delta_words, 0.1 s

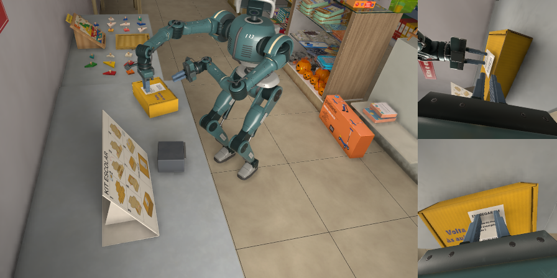R -273 882 1410, 1 100 0, -50 0 87, 28. L -130 861 1494, -83 24 -50, 20 97 13, 12. Base. Camera 972, 4 65 76, 100 -7 0

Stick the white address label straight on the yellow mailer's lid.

R down 3 away 1 tipaway 1 tipright 1 L left 1 down 1 near 1 tipaway 0 B500500500
